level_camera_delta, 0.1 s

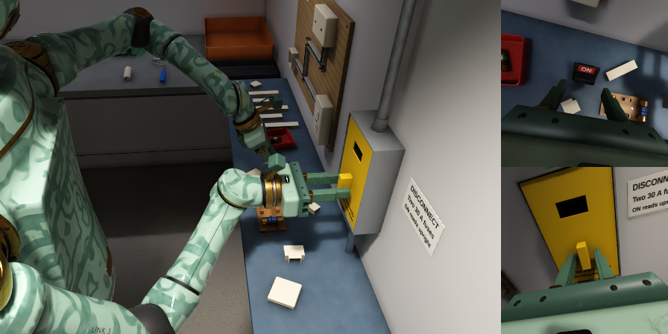R 180 499 588, 99 0 11, 11 0 -99, 34. L 64 622 841, 49 87 3, 8 -1 -100, 66. Base. Camera 700, 1 61 79, 100 -1 0

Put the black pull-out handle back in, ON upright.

R471500479500500500540 L503507501 B500500500
